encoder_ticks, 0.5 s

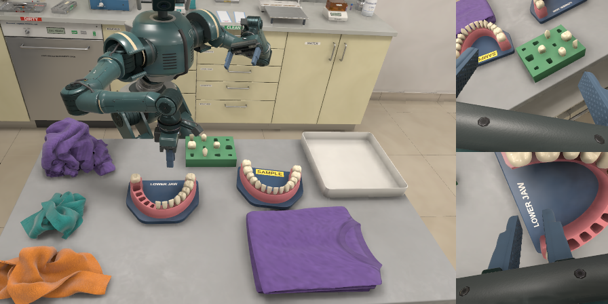R joints 90 65 -79 92 -90 101 -12, 471 -390 132, 1 -1 -100, 63 -78 2, 24. L joints 52 45 -21 136 -92 73 -17, 372 73 276, 36 -82 -44, -90 -18 -39, 110. Torso joints 321. Base. Camera 1112 -986 870, -45 64 -62, 77 63 8
3076,2790,1151,3094,1021,3199,1909,24,2636,2562,1809,3599,999,2874,1853,110,321,0,0,2048

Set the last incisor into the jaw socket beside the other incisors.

3083,2760,1152,3341,1079,3189,2158,24,2640,2561,1809,3597,1001,2876,1855,110,319,0,0,2048
